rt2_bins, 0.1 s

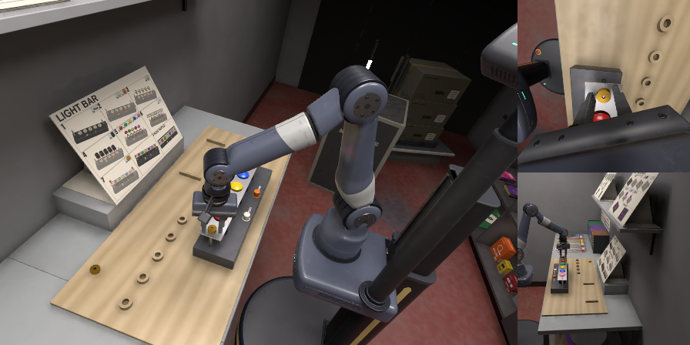R 431 177 142, 0 -1 -100, 93 38 0, 34. Base. Camera 266 674 795, 11 -77 -63, -95 -28 17

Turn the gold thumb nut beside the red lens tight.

0 128 128 128 129 129 165 177 128 128 128
